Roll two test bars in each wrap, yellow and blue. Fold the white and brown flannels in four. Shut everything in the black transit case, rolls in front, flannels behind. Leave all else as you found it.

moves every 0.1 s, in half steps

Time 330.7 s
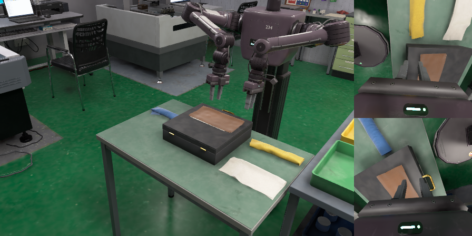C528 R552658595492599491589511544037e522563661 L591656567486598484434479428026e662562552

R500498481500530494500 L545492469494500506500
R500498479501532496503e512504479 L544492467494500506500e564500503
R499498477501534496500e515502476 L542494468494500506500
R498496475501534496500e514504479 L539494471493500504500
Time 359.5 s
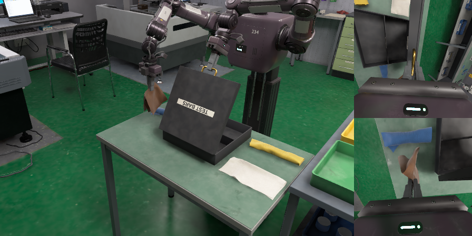C528 R471642587500600500574500433003e494553656 L539605557467587463443450434008e624532545

L515498514 B509500500
L514498510 B507500500
L511498507 B505500500
L508500506e501496504 B504500500
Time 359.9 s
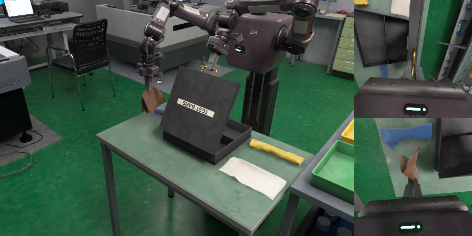C528 R469642584500600500574500433003e491553654 L539605556467587463443450434008e622532543

L508500504
hold
hold
hold
hold
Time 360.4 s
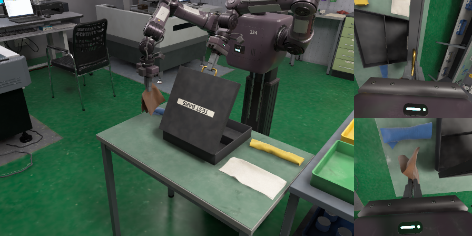C528 R469642584500600500574500433003e491553653 L539605557467587463443450435008e622531543

hold
L498496492
L493492483e502492508
L487490479e505482515
